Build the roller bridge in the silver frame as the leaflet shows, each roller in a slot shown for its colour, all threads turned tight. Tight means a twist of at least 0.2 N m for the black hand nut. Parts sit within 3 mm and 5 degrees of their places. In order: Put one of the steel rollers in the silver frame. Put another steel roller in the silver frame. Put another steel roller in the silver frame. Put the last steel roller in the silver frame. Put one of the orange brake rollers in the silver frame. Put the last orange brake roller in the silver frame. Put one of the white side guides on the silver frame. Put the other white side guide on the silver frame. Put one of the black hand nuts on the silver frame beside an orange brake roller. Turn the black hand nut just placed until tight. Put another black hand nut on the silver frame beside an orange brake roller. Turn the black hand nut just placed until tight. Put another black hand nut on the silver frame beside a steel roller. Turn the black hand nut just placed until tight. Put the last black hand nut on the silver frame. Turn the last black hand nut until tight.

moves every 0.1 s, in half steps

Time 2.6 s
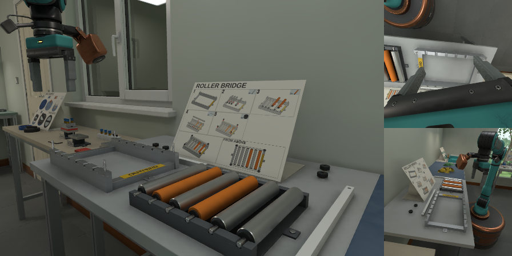C510 R411504410500600500408500540110

R501498496500500500460
R512502493502502501460
R528512487506504500460
R552524477511508499460
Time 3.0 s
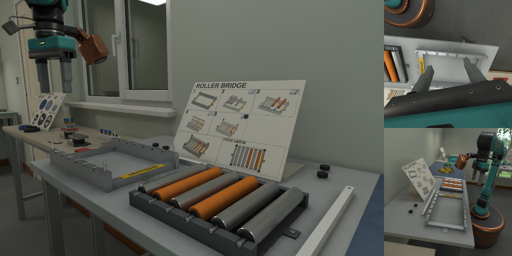C510 R413505409500600502409499541059

R574536466515510498467
R592544459517514498500
R606550454519516497500
R610554453521516498500
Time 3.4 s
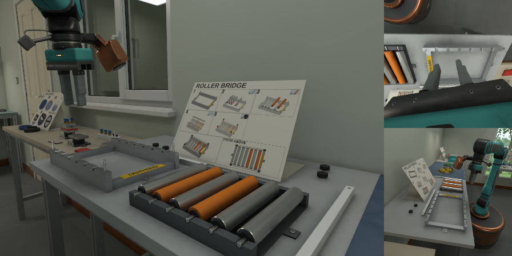C510 R429513403501599511413496548036

R613554452522516496500
R613554452522516496500
R613554452522518496500
R613556452521518498500
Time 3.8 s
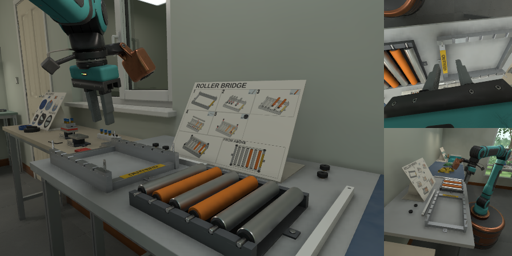C510 R448523395504597524418490556036

R613556452521518498500
R615556451522516496500
R613554452522516496500
R608556455520516495500
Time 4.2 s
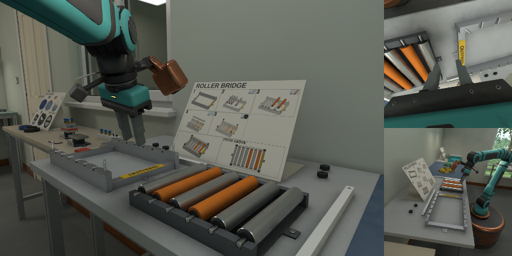C510 R468533387508593535423483562036

R599556463518516495500
R583560477516512496500
R562562492511508497500
R542558507507506498500
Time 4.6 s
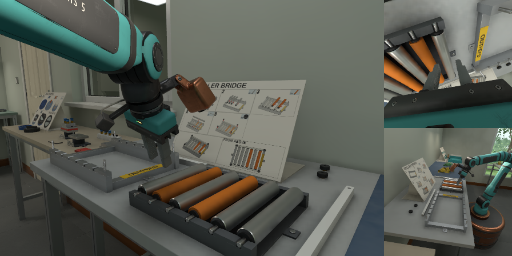C510 R481544384512590542427479565036

R523550513
R511534511
hold
R501504502
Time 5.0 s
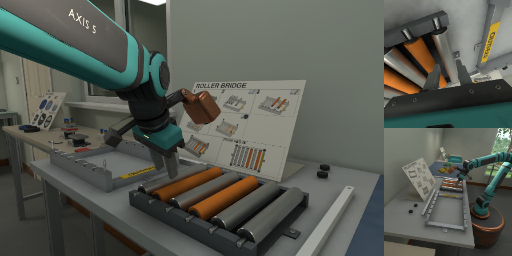C510 R483549386513590543428479566036

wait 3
R499498498
hold
R497496495
hold
hold
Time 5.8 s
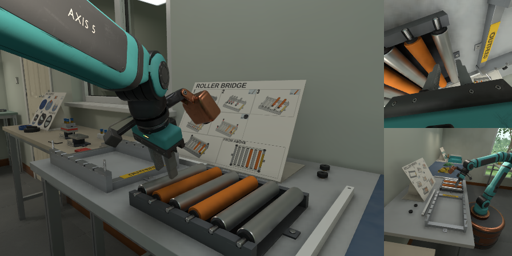C510 R483549386513590543428479566036

hold
R500502500
R502514507
R505528514
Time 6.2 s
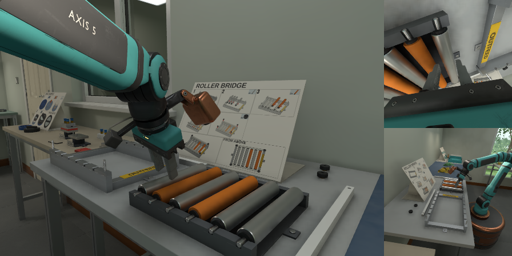C510 R484551386513590543428479566036

R505538518
R507542521
R507540519
R506536516
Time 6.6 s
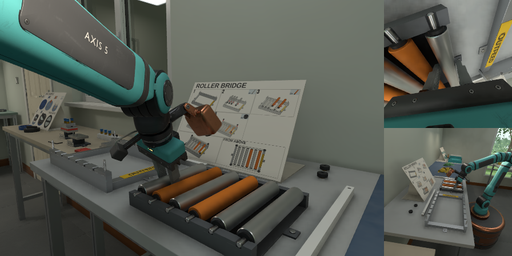C510 R485558390513590542428479566036

R504522509
R501510504
hold
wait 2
R499498498500500500465
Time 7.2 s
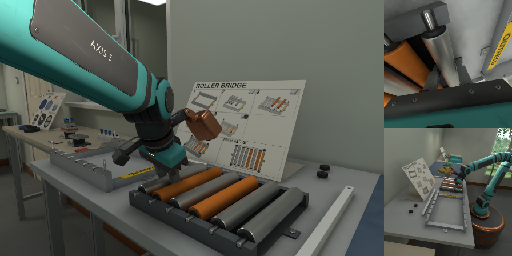C510 R485560391513590542428479566035

hold
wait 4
R498496499
R498494501
R495494503
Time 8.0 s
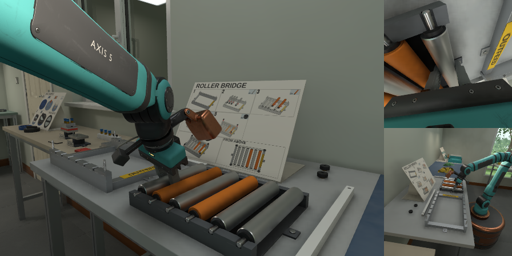C510 R485560391513590542428479566031

R493492504
R493490504
R492490506
hold
hold
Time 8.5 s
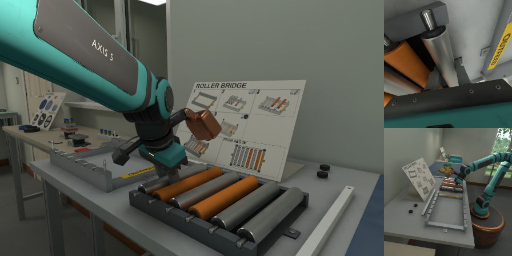C510 R485560391513590542428480566031

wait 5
R490488508
hold
hold
R487486509
hold
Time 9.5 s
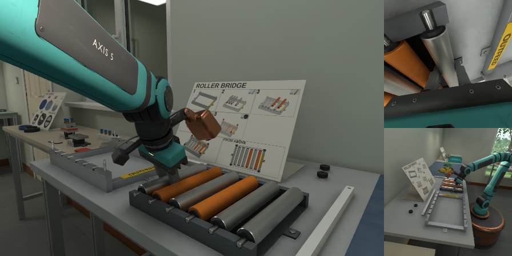C510 R485560391514590541428480567031

hold
hold
hold
hold
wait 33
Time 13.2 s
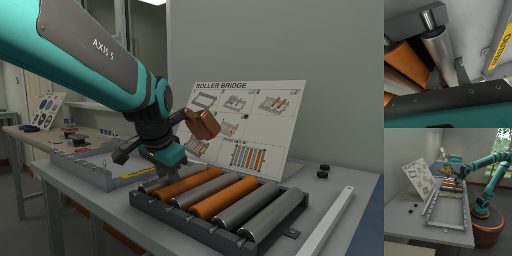C510 R485560391514590541428481567031

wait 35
R487486509
hold
hold
hold
hold
hold
hold
hold
hold
hold
hold
hold
hold
hold
hold
hold
hold
hold
hold
hold
hold
hold
hold
hold
hold
hold
hold
hold
hold
hold
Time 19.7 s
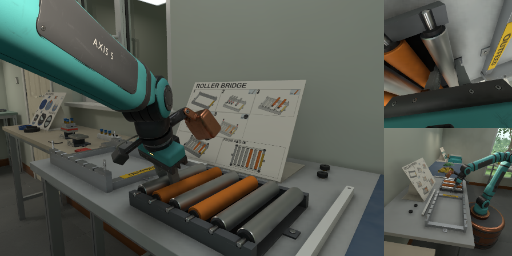C510 R485560391514590541428481567031

hold
hold
hold
hold
hold
hold
hold
hold
hold
hold
hold
hold
hold
hold
hold
hold
hold
hold
hold
hold
hold
hold
hold
hold
hold
hold
hold
hold
hold
hold
hold
hold
hold
hold
hold
hold
hold
hold
hold
hold
hold
hold
hold
hold
hold
hold
hold
hold
hold
hold
hold
hold
R487486509
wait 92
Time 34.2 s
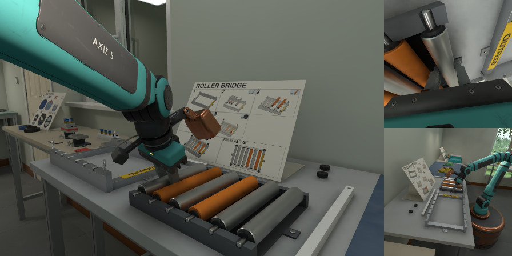C510 R485560391514590541428481567031

hold
hold
hold
hold
hold
hold
hold
R487486511
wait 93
R487486509
hold
hold
hold
hold
hold
hold
hold
hold
hold
hold
hold
hold
hold
hold
hold
hold
hold
hold
hold
hold
hold
hold
hold
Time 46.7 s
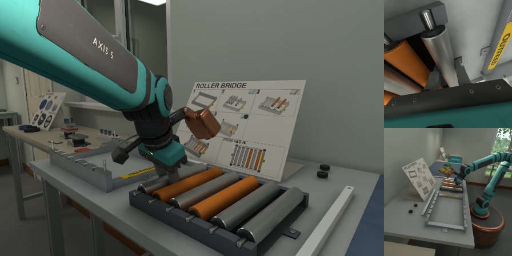C510 R485560391514590541428481567031

hold
hold
hold
hold
hold
hold
hold
hold
hold
hold
hold
hold
hold
hold
hold
hold
hold
hold
hold
hold
hold
hold
hold
hold
hold
hold
hold
hold
hold
hold
hold
hold
hold
hold
hold
hold
hold
hold
hold
hold
hold
hold
hold
hold
hold
hold
R487486511
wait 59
R485486510
hold
hold
hold
hold
hold
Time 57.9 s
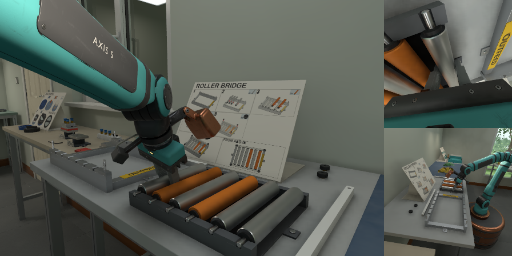C510 R485559391514590541428481567032

hold
hold
hold
hold
hold
hold
hold
hold
hold
hold
hold
hold
hold
hold
hold
hold
hold
hold
hold
hold
hold
R487486509
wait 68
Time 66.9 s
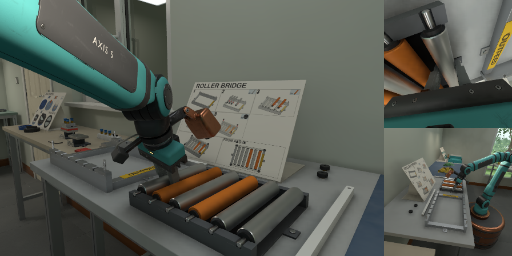C510 R485559391514590541428481567031

hold
hold
hold
hold
hold
hold
hold
hold
hold
hold
hold
hold
R487486509
hold
hold
R487484509
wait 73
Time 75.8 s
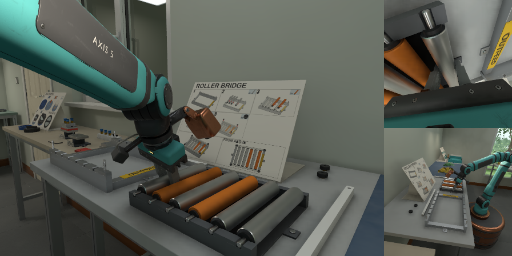C510 R485559391514590541428481567032

hold
hold
hold
hold
hold
R485484508
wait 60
R485484508
hold
hold
hold
hold
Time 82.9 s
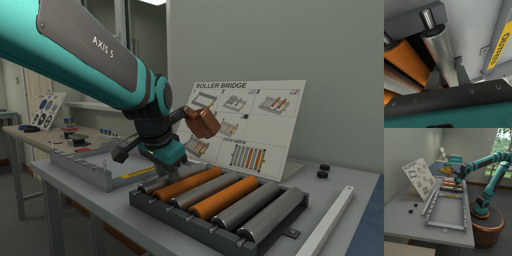C510 R485559391514590541428481567032

hold
hold
hold
hold
hold
hold
hold
hold
hold
hold
hold
hold
hold
hold
R487482509
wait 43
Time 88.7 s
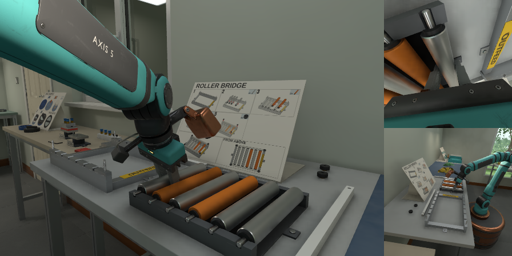C510 R485559391514590541428481567032

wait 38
R487482509
hold
hold
hold
hold
hold
hold
hold
hold
hold
hold
hold
hold
hold
hold
hold
hold
hold
hold
hold
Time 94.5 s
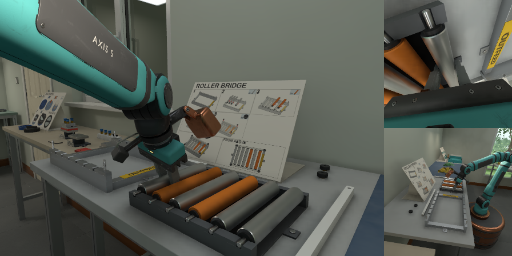C510 R485559391514590541428481567032

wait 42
R485482508
hold
hold
hold
hold
hold
